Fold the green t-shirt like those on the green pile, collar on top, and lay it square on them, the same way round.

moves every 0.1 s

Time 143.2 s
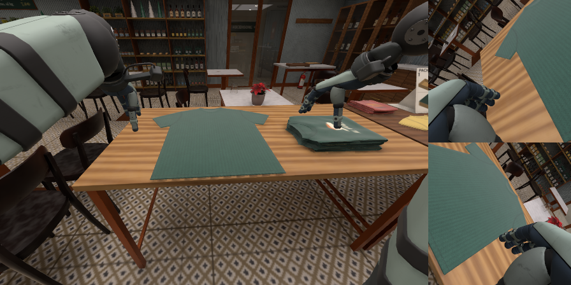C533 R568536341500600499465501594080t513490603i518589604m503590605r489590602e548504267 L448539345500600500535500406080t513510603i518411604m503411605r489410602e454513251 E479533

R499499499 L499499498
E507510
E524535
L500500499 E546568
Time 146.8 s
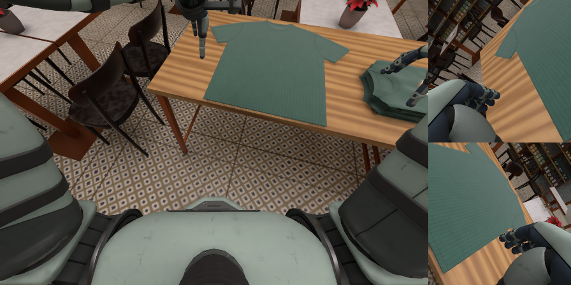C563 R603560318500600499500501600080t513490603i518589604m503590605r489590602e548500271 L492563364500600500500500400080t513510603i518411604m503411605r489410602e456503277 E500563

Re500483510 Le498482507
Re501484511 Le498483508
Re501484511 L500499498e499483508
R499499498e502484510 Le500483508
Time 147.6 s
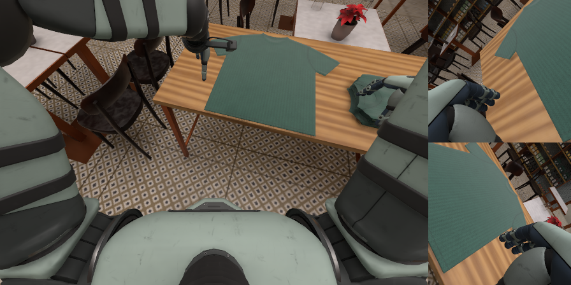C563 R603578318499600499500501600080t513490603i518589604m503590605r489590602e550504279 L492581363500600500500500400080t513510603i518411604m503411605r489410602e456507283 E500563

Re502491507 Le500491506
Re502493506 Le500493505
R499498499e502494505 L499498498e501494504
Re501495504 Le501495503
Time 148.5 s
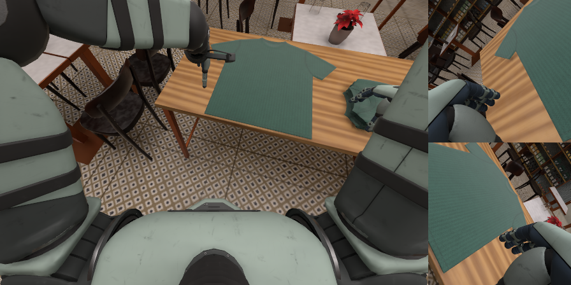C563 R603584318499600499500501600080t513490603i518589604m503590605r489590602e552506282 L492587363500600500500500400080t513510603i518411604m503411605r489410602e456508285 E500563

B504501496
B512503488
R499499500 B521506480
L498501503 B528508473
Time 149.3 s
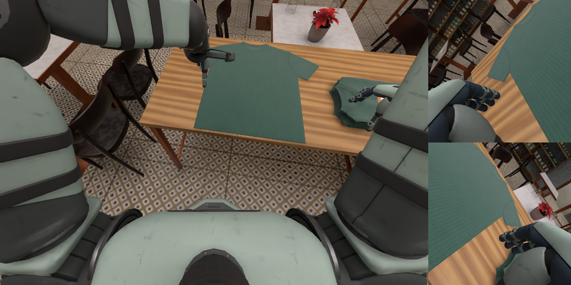C563 R603584318499600499500501600080t513490603i518589604m503590605r489590602e552506282 L492586364500600500500500400080t513510603i518411604m503411605r489410602e456508285 E500563

B555513446
B557513444
B558513442
B558514443
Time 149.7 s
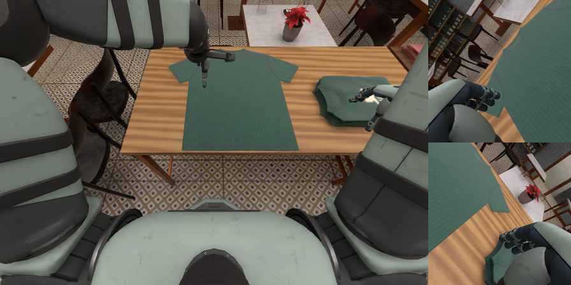C563 R603584318499600499500501600080t513490603i518589604m503590605r489590602e552506282 L492586364500600500500500400080t513510603i518411604m503411605r489410602e456508285 E500563

B557514444
B555513446
B552512449
B547511454
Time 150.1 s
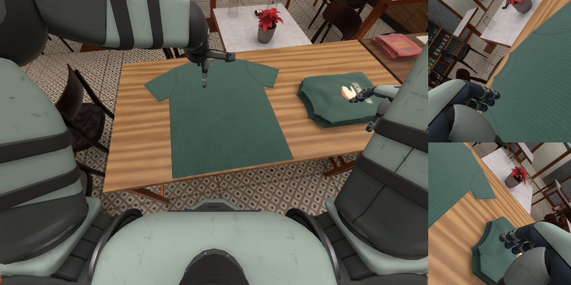C563 R603583318499600499500501600080t513490603i518589604m503590605r489590602e552506281 L492586363500600500500500400080t513510603i518411604m503411605r489410602e456508284 E500563

B542511459
B535509465
B528507472
B520505479
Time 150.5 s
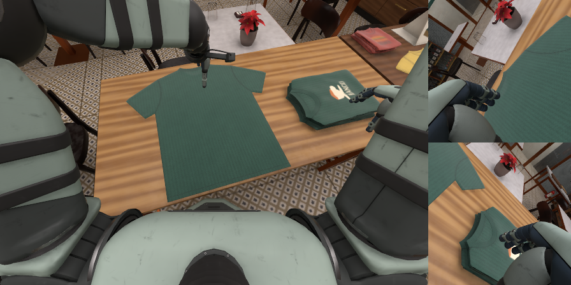C563 R603584317499600499500501600080t513490603i518589604m503590605r489590602e552506281 L492586363500600500500500400080t513510603i518411604m503411605r489410602e456508283 E500563

B512504487
B505502495
hold
hold
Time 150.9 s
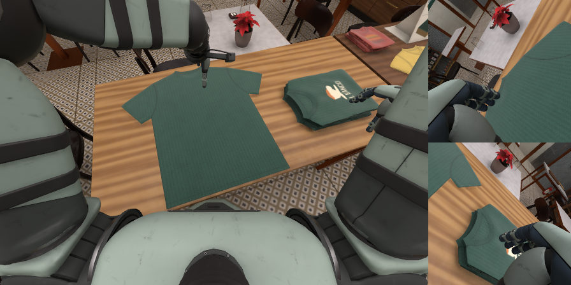C563 R603583317499600499500501600080t513490603i518589604m503590605r489590602e552506281 L492586363500600500500500400080t513510603i518411604m503411605r489410602e456508284 E500563

hold
hold
R491505506500497500500t500501500i500499500r500499500e498500500 L494501500500501500500t500499500i500501500r500501500
R482509511500494500500m500498500r500498500e496499499 L488501499500502500500m500502500r500502500
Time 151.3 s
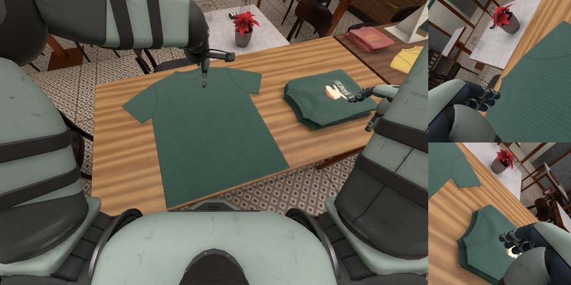C563 R601584319499600499498501600080t513490603i518588604m503590605r489590602e551506282 L491586363500600500500500400080t513510603i518412604m503411605r489410602e455508285 E500563

R476511514500493500500t500507502i500496501m500496500e492502502 L484501499500503500500t500493502i500504501m500503500
R474511515500493500500t500501501i500499501m500498500r500499500e490506508 L483501500500503500500t500499500i500501500m500502500r500501500
R473513516500492500500 L483502500500503500500
R472514517501491500500t500499500i500499500m500499500r500499500 L483502500500504499500t500501500m500501500r500501500
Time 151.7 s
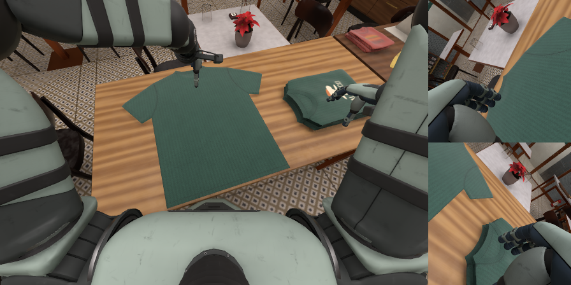C563 R592590326499600499487501599080t513492604i518587605m503587605r490588602e548507284 L485587364500600500496500400080t513507604i518414605m503413605r490412602e450507285 E500563

R471515517501490500500i500499500 L482503500500504500500
R470515516500490500500t500501500i500499500r500499500e493504504 L481503501501504500500i500501501m500502500r500502500
R468515515500489500500t500504501i500498501m500499500r500498500e493504504 L480504500500504500500m500501500
R468514514501489500500t500502500i500499500m500498500e491506506 L480504500500504500500t500499500i500502501m500501500
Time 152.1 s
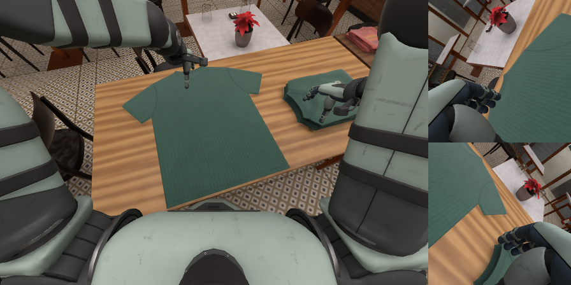C563 R579596333499600499473501596079t513494604i518585605m503586605r490586602e544510286 L478589364500600500489500401080t513507604i518413605m503414605r490414602e443507285 E500563

R467515513500489500500t500504501i500497500m500499500r500498500e493505505 L479505500500504500500t500499500m500501500r500501500
R467515513500489500500t500509502i500495501m500498501r500498500e496503504 L479506500500504500500t500498500i500500499m500502500r500502500
R466515511500488500500t500501500i500501500m500499500e499501502 L479506500500505500500m500501500
R466515508500487500500t500507501i500497501m500497500r500498500e499503503 L478506501500505499500t500492501i500502500m500502500r500502500
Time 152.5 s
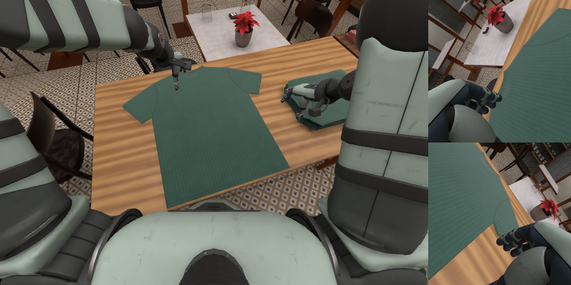C563 R565603339500600499457501590070t513500606i518582606m503584606r490584602e542511288 L469592365500600500483500401076t513505604i518417606m503416605r490416602e436508285 E500563

R467513505501487500500t500495498i500501499m500500499r500499500e501502502 L477507501500505500500t500499500i500497499m500501500r500501500
R467513502501487500500t500499500i500499500m500499500r500498500e500502503 L477507501500505500500i500499499m500502500r500501500
R469511498500486500500t500513500i500493500m500495500e499503503 L478508501500505500500t500502500r500501500
R470511495500485500500t500500499i500499499m500497500r500498500e502502503 L478509501500505500500t500500499i500499499m500502500r500502500
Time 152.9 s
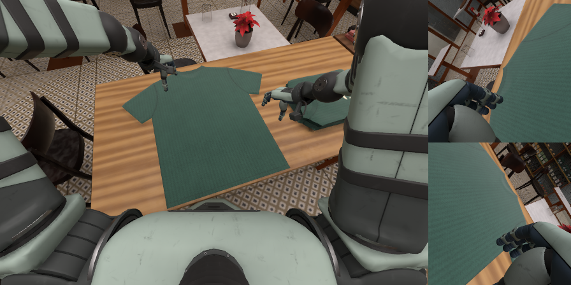C563 R552608341500600500440500580066t513502606i518579606m503581605r490582602e542512289 L460595366500600500476500403072t513504605i517420607m503418605r490417602e428511285 E500563

R469510492500485500500t500503500i500498500m500498500e503501502 L477509501500505500500t500499500m500501500
R467509491500484500500t500507499i500495500m500496500r500498500e504500501 L477509501500505500500t500499500i500497498m500501500
R466509489500484500500t500496499i500501500m500499500e498502502 L477509501500506500500t500497500i500495498r500501500
R465508488500484500500t500495499i500502499e497503502 L478510502501506500500t500489501i500498499m500503500r500502500
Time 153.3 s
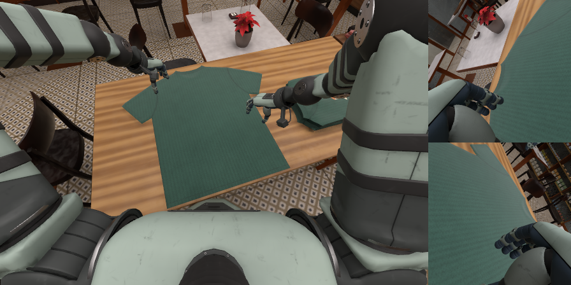C563 R538612338500600500423500564056t513508605i518575606m503577605r490580602e542512289 L450599367500600500468500405069t513502605i517421607m503419605r490418602e421514286 E500563

R464508486500483500500t500493499r500499500e501501501 L478510502501506500500t500499500i500493498m500502500
R464507485500483501500t500498500i500500499m500499500r500498500e501501501 L478511502500505500500t500501500i500497498
R464506484499483501500i500499500m500499500e500502502 L478511502500505500500
R464507483499484500500t500501500m500498500e497503503 L479511502500506500500m500501500r500501500
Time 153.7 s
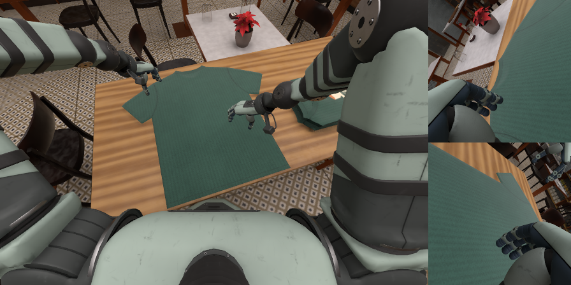C563 R522615332500600500410500543064t513501605i518577605m503577605r490578602e542512289 L440604368500600500460500408066t513499605i517420607m504421605r490420602e415518287 E500563

R464507482500484500500r500499500e498503503 L480511502500506500500
R464507480500484500500i500498500r500498500e496504504 L480511501500505500500t500499500i501499498m500502500r500502500
R465507479500483500500t500502500i500497500m500499500e497505505 L480511501500505500500i501498499m500501500
R466507479500483500500t500509500i500494500m500497500r500498500e495506506 L481511502500505500500t500489500i500499500m500504500
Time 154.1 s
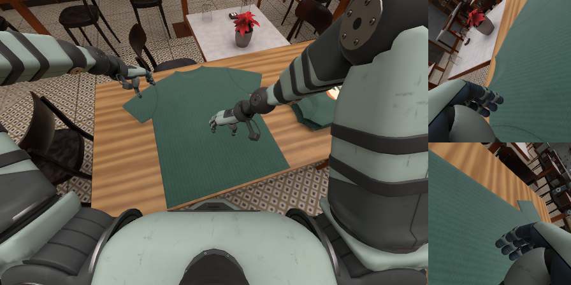C563 R507619325501600500402501520060t513502605i518575605m503576605r490577602e541513289 L432609370500600500453500412065t513499605i518420606m504422605r490422602e410523288 E500563

R468508478500484501500t500502500i500498500m500499500e496508507 L482513502500504500500t500500499i500497499m500501500r500501500
R469509477500485501500t500509500i500495500m500497500r500498500e494508506 L483513502500503500500t500501500i500502499m500501500r500502500
R471509475500487501500t500498500i500501500m500499500e495509507 L483514502500503500500t500503500i500505499
R472509474500488500500t500498500i500501500m500498500r500498500e497508507 L483513502501504500500i500506499m500501500r500502500
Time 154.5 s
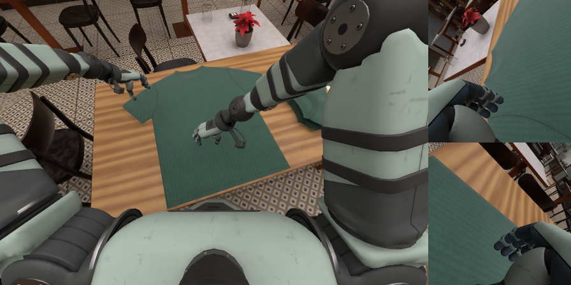C563 R493622316500600500400500499050t513509605i517571605m504573605r490575602e538516291 L424615371500600499448500415061t513497605i518422606m504424605r490423602e407529290 E500563

R474509472500488500500t500497500e495509508 L484514502501504500500t500490500i500498501m500503500
R475509471500488500500i500499500m500498500r500498500e495510508 L485514502500504500500t501479498i500504501m500507499r500502500
R477510470500488500500t500504500i500497500m500499500e497512509 L485515502500503500500t500501500i500500499m500501500
R478510469500488500500t500501500i500498500m500499500e494512508 L486515502500503500500t500507500i500502498m500499500
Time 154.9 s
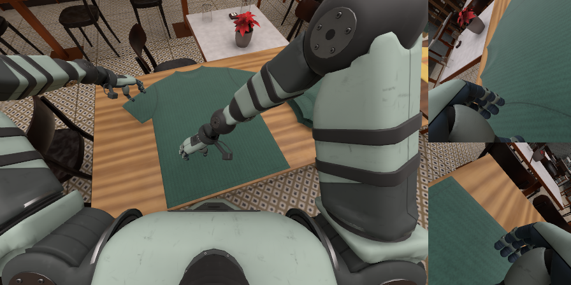C563 R482627304500600500402500481052t513507605i517571605m504572605r490573602e537520295 L417622372500600500443500418045t513485604i517425607m504429605r490425602e404536292 E500563

R480509469500489501500t500504500i500497500m500498500r500498500e493512508 L487514502500503501500i500498499m500498501
R481509468500490501500t500511499i500493500m500495500e494514510 L488513502501503500500t500503500i500504500m500501501r500502500
R482508469500490500500t500501500i500499500m500499500e496516511 L488513501501503500500i500504500m500501500
R483508470500490500500t500498500i500501500m500499500r500499500e496518511 L489513501500503500500t500499500i500501500m500502500
